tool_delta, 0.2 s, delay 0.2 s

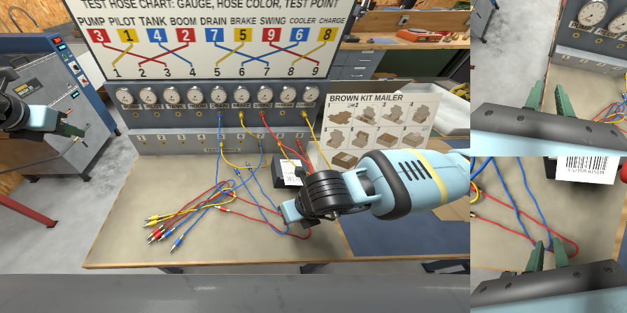R 164 489 211, -7 98 20, 96 1 29, 20. L -440 288 357, -1 82 57, 100 1 0, 27. Base. Head 0 47. Camera 548, 0 73 68, 100 0 0

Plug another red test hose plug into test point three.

R493497536500500500499 L500500500 B500500500 E500500
